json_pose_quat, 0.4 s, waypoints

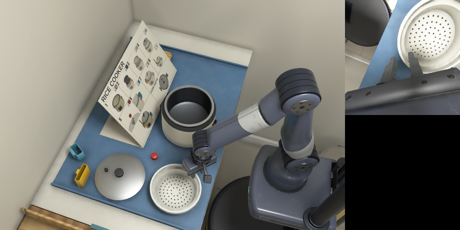R 376 103 960, 3 2 -100, 73 68 3, 27. Base. Camera 330 644 2199, 13 -52 -85, -97 -25 0
{"arm": {"position": [0.376, 0.103, 0.960], "rotation": [0.011, 0.399, 0.917, 0.014], "gripper": 0.027}, "base": [0.000, 0.000, 0.000]}

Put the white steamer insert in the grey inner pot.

{"arm": {"position": [0.372, 0.100, 0.920], "rotation": [0.003, 0.417, 0.909, 0.000]}, "base": [0.000, 0.000, 0.001]}
